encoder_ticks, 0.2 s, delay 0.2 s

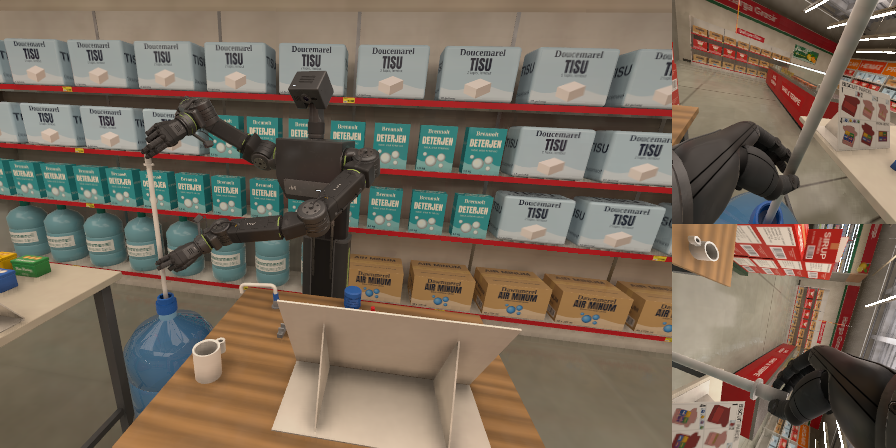R joints 145 55 -126 121 58 -70 17, 544 -287 476, 45 -68 -58, 84 55 0, 10, tips 13 26 105, 20 49 105, 5 48 105, -9 36 47, -18 35 43. L joints 59 -12 -90 61 0 -40 141, 546 -287 146, 16 -82 -54, -98 -19 0, 9, tips 13 -27 105, 20 -48 106, 6 -49 106, -8 -36 47, -18 -35 42. Torso joints 784. Base. Camera 1191 487 574, -90 -31 -30, -34 94 5
3700,2673,609,3422,2709,1257,2240,10,13,26,105,20,49,105,5,48,105,-9,36,47,-18,35,43,2722,1909,1019,2738,2049,1594,3653,9,13,-27,105,20,-48,106,6,-49,106,-8,-36,47,-18,-35,42,784,0,0,2048

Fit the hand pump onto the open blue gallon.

3670,2680,591,3448,2656,1261,2283,0,14,39,101,19,42,103,5,43,103,-9,35,47,-18,35,43,2726,1972,1011,2836,2042,1555,3670,18,13,-20,105,20,-55,106,6,-56,106,-8,-35,47,-18,-35,43,785,0,0,2048
